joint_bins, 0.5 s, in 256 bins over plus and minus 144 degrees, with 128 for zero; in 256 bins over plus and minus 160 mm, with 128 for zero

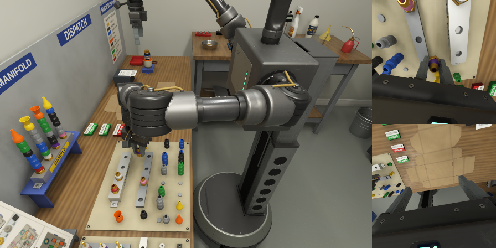R joints 141 20 -136 81 -78 50 136, 556 -288 395, 0 0 -100, 0 -100 0, 110. L joints 97 17 -112 92 -70 6 50, 540 142 66, 0 0 -100, 90 -43 0, 24. Torso joints 755. Base. Camera 379 734 726, -4 -76 -65, -100 4 2

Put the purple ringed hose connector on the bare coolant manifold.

128 128 128 128 128 128 128 255 127 128 128 118 127 130 169 36 129 128 128 128
